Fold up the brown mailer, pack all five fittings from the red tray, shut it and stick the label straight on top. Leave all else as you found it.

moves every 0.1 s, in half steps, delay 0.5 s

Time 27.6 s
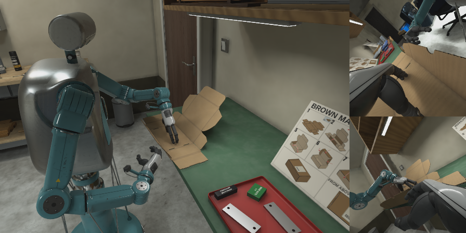C527 R459652461457514589586478545046t516513625i521575626m504574625e396634382 L484657506509600501467502594096t512511623i521395625m503394625e417623569

R525502486477514507500t500506500i500494500m500495500
R520502490482510505500t499506500i500494500m500495500
Rt499506500i500494500m500495500
R504502499t500506500i500494500m500495500
Rt500506500i500494500m500495500
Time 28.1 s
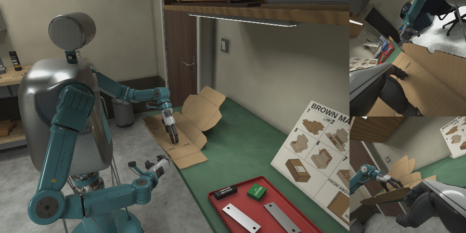C527 R468654452466534588592494538033t516519625i521567626m504567625e400626371 L484657506509600501467502594096t512511623i521395625m503394625e417623569

R502500499t500506500i500494500m500495500
Rt500506500i500494500m500495500
R502500499498500501500t500506500i500495500m500495500
Rt500506499m500495499
R503500514500498500500t500506499
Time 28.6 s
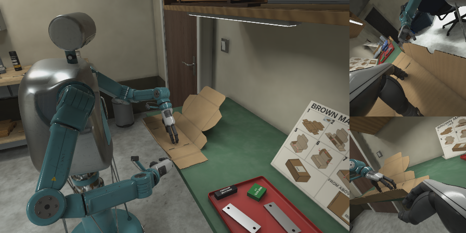C527 R472655450470542586594499533013t515529625i521557626m504558625e403621365 L484657506509600501467502594096t512511623i521395625m503394625e417623569

R508500531500494500500t500506500m500499500
R514502544500490500500
R516502547500488500500t500503499i500499499
R525496538497490499500t500504499i500497499m500499500
R538488522492496497500i500498499
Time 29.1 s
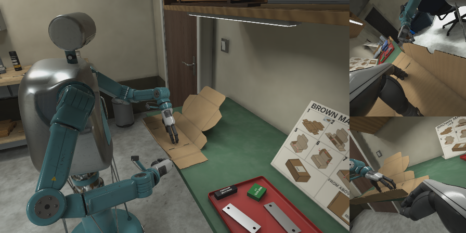C527 R472654451470542585594500534000t515538624i521550626m504551625e404621365 L484657506509600501467502594096t512511623i521395625m503394625e417623569

R544482515485500495500t501504498i500499499m500499499
R541478519480500493500t501504499
R536474527477500490500
R531474535477500490500t501505498
R523476543479500491500t501504498i500501500
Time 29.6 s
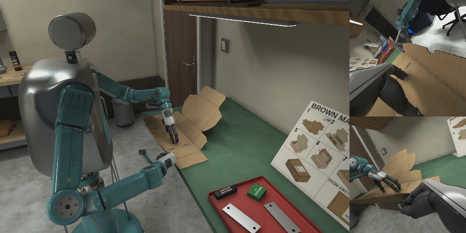C527 R477654461463545582591500541000t515539625i521549625m504550625e417624367 L484657506509600501467502594096t512511623i521395625m503394625e417623569

R513478546482500492500
R503482548486500492500t501505498
R495486549489500493500
R488492547490502495500t501505499
R482496543490502495500
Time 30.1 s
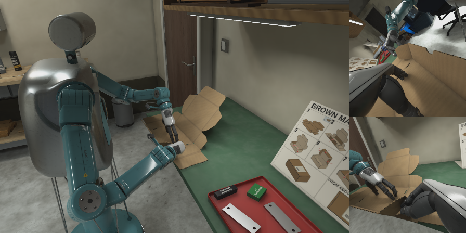C527 R486648468467562571591500541000t514539625i521548625m504549624e432623368 L484657506509600501467502594096t512511623i521395625m503394625e417623569

R478500538490500495500
R472504534490500495500
R470506528492500497500i501501500
R472508521493500498500
R476510516495500498500i501502500
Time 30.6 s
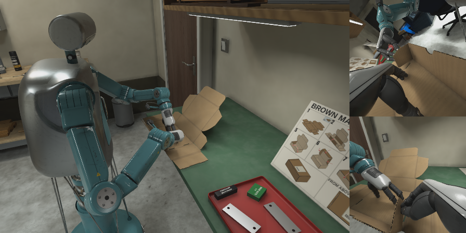C527 R485645479471570565591500541000t514538624i521548625m504550624e437629377 L484657506509600501467502594096t512511623i521395625m503394625e417623569

R478510510i500502500
R485508506t501504498
Rm500499500
Rt500503499
hold
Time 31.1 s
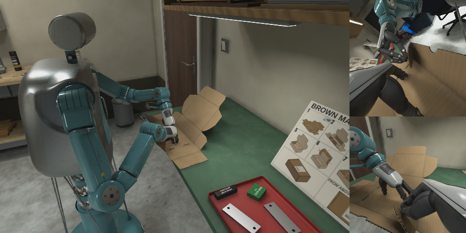C527 R478647486474576559591500540000t514539624i522548625m504550624e436635386 L484657506509600501467502594096t512511623i521395625m503394625e417623569

hold
hold
hold
R501502502
hold
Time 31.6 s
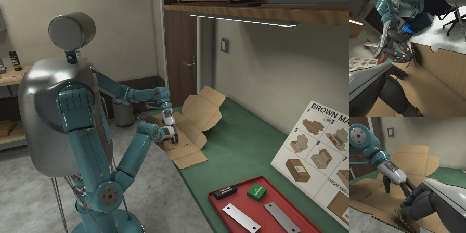C527 R475648487474577559591499540000t514539624i521548625m504549625e434636387 L484657506509600501467502594096t512511623i521395625m503394625e417623569

hold
R502502499
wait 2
R513492495501500502500
R525484488503500503500
R535480480508500503500
R539482472510500505500i501502500
R540486464510500505500i501502500
R540492459513498506500
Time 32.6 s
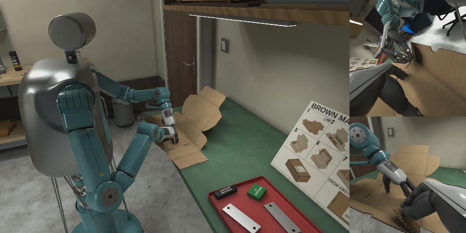C527 R476648487474577559591500541000t514539624i521548625m504549625e434636387 L484657506509600501467502594096t512511623i521395625m503394625e417623569

R553504454517486511500i500502500
R571512452523478515500i500502500e532472483
R588516450526474518500i500502500e537496518
R589516451529470519500i500502500e548510548
R591516459527470515500e568506566
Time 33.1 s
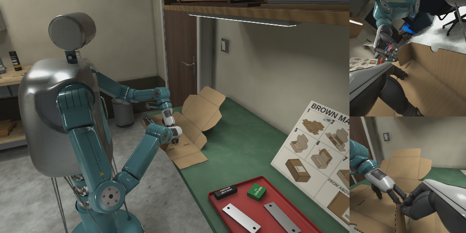C527 R486643479471570565591500541000t514539624i522548625m504549625e439630379 L484657506509600501467502594096t512511623i521395625m503394625e417623569

R595520481521478511500e582496580
R598524504514486508500
R589526522
R582526529
R574526536
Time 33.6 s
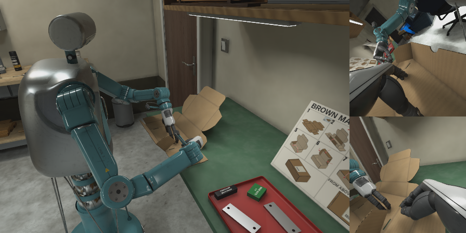C527 R504646468448551568580502560000t514539624i521548625m504549625e447627381 L484657506509600501467502594096t512511623i521395625m503394625e417623569

R563526547497506497500
R549524556495508498500
R514516559496502500500
R483508556500496500500
R469504525498500501500
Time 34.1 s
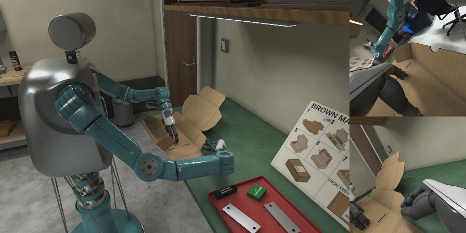C527 R526651471439542568574499567000t514539624i521548625m504549625e468622404 L484657506509600501467502594096t512511623i521395625m503394625e417623569

R467496493495506498500
R467490474494510496500
R466482477491516493500
R464474484486522490500e444526408
R459470492482526487500
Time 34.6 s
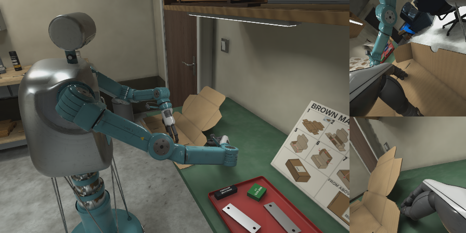C527 R530654485440543567575500566000t514539624i521548625m504549625e475617419 L484657506509600501467502594096t513511623i521395625m503394625e417623569

R454468503481528488500
R452470514483526489500
R454474524486518490500
R459480533487508494500t503519492i499490495m500495497
R465488537490502495500t505532483i498482489m501490494
